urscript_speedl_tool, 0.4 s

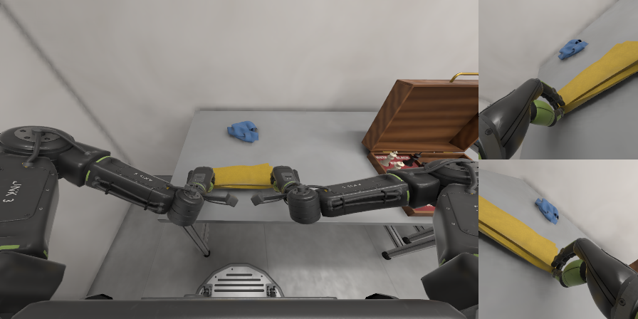R 130 497 315, 0 96 28, 0 -28 96, 0, tips 16 40 123, 23 54 125, 7 53 125, -10 43 56, -22 42 51. L -105 496 311, 0 96 28, 0 28 -96, 0, tips 16 -43 123, 23 -56 125, 6 -55 124, -10 -43 56, -22 -42 51. Base. Head 0 49. Camera 531, 0 75 66, 100 0 0

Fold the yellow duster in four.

speedl(in_tool([-0.001, -0.026, 0.013, -0.05, 0.01, 0.00]), a=5) # right
rq_move(255) # right
set_thumb([0.000, 0.000, 0.000]) # right
set_index([0.000, 0.000, 0.000]) # right
set_middle([0.000, 0.000, 0.000]) # right
set_ring([0.000, 0.000, 0.000]) # right
set_little([0.000, 0.000, 0.000]) # right
speedl(in_tool([0.001, 0.025, 0.014, 0.05, 0.00, 0.00]), a=5) # left
rq_move(255) # left
set_thumb([0.000, 0.000, 0.000]) # left
set_index([0.000, 0.000, 0.000]) # left
set_middle([0.000, 0.000, 0.000]) # left
set_ring([0.000, 0.000, 0.000]) # left
set_little([0.000, 0.000, 0.000]) # left
set_base([0.000, 0.000, 0.000])
set_head([0.00, 0.00])
